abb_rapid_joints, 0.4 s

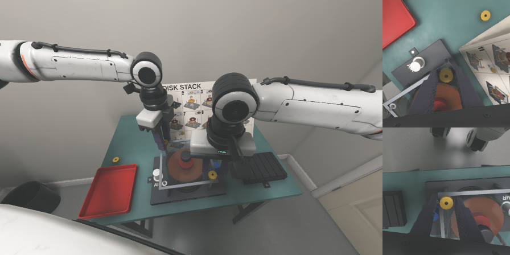R joints 94 14 -86 112 95 -94 -92, 329 1 1001, 0 0 -100, -18 98 0, 35. L joints 110 46 -107 114 102 -83 152, 408 189 998, 0 0 -100, 100 -5 0, 35. Torso joints 395. Base. Head 15 45. Camera 149 20 1367, 69 18 -71, 25 -97 0
T_ROB_R: MoveAbsJ [93.6,14.0,-85.7,112.3,95.4,-93.6,-91.7], vmax, fine, tool0;
T_ROB_R: g_MoveTo 35.1;
T_ROB_L: MoveAbsJ [110.3,45.9,-107.2,114.3,101.9,-82.5,152.4], vmax, fine, tool0;
T_ROB_L: g_MoveTo 34.7;
Set_torso [394.9];
Set_base [0.0,0.0,0.0];
Set_head [14.6,44.9];

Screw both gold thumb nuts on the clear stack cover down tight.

T_ROB_R: MoveAbsJ [93.5,13.9,-85.5,112.2,95.3,-93.7,-103.6], vmax, fine, tool0;
T_ROB_R: g_MoveTo 0.1;
T_ROB_L: MoveAbsJ [110.9,45.8,-107.8,114.2,102.2,-82.2,164.2], vmax, fine, tool0;
T_ROB_L: g_MoveTo 0.0;
Set_base [0.1,0.0,0.0];
